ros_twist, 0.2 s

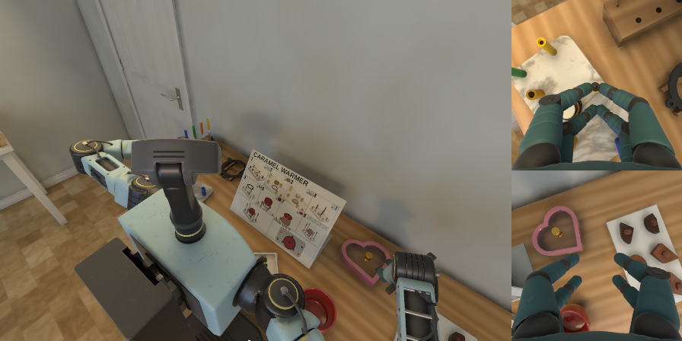R 364 -459 201, 40 -16 -90, -38 -92 0, 46, tips 19 -31 131, 19 31 131, -19 32 131, -19 -31 131. L 359 452 105, 21 38 -90, 86 -50 -1, 6, tips 18 9 130, 19 -13 131, -19 -5 131, -19 6 131. Base. Camera -108 -288 874, 59 43 -68, 61 -79 4

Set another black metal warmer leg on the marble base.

right_twist: {linear: {x: 0.000, y: 0.000, z: 0.000}, angular: {x: 0.00, y: 0.00, z: 0.00}}
right_gripper: {position: 0.047}
right_thumb: {thumb_x: 0.000, thumb_y: 0.000, thumb_z: 0.000}
right_index: {index_x: 0.000, index_y: 0.000, index_z: 0.000}
right_middle: {middle_x: 0.000, middle_y: 0.000, middle_z: 0.000}
right_ring: {ring_x: 0.000, ring_y: 0.000, ring_z: 0.000}
left_twist: {linear: {x: -0.001, y: 0.002, z: -0.001}, angular: {x: 0.00, y: 0.00, z: 0.00}}
left_gripper: {position: 0.000}
left_thumb: {thumb_x: 0.000, thumb_y: 0.000, thumb_z: 0.000}
left_index: {index_x: 0.000, index_y: 0.000, index_z: 0.000}
left_middle: {middle_x: 0.000, middle_y: 0.000, middle_z: 0.000}
left_ring: {ring_x: 0.000, ring_y: 0.000, ring_z: 0.000}
cmd_vel: {linear: {x: 0.000, y: 0.000}, angular: {z: 0.00}}
